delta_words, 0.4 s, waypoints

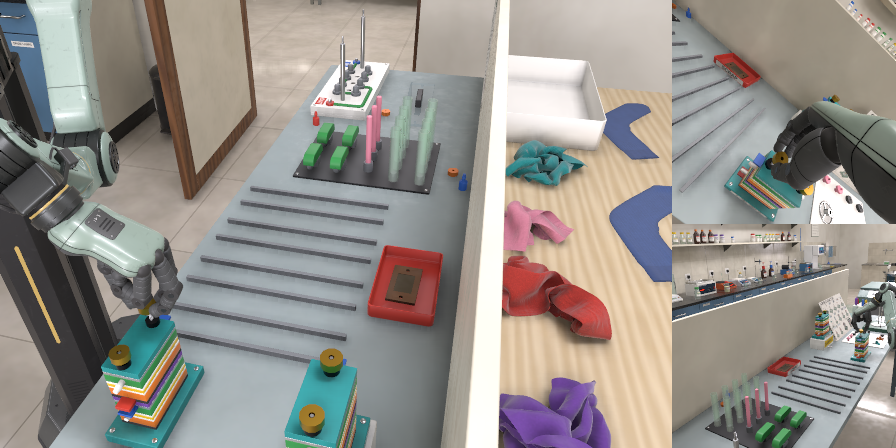R -272 541 564, 0 100 0, 99 0 -16, 17, tips 19 36 149, 31 70 150, 8 74 149, -13 52 68. Base. Camera 731, -1 59 81, 100 1 0

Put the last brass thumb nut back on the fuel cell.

R right 2 down 3 close 15t502510498i498493498m500496499r500499500 B500500500
